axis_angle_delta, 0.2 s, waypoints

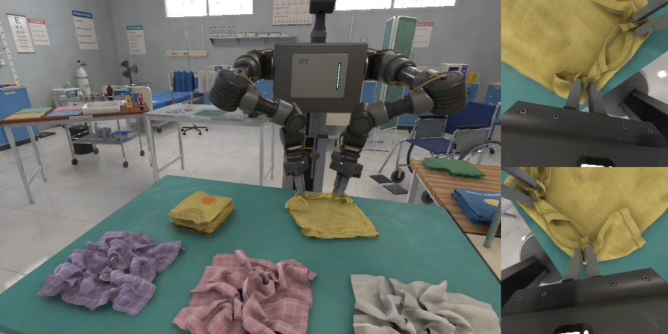R 380 -69 812, 18 21 -96, 88 -48 6, 9. L 380 65 812, 18 -21 -96, -88 -48 -6, 15. Base. Camera 1311 -198 1277, -93 -6 -37, -6 100 0

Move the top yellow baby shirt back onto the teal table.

right position: -0.3 -0.1 0.1; rotation: -0.10 -0.99 0.00 1.0; gripper: 3.6
left position: -0.4 0.1 0.1; rotation: -0.10 -0.99 0.00 1.0; gripper: 3.6
base: 0.0 0.0 0.0
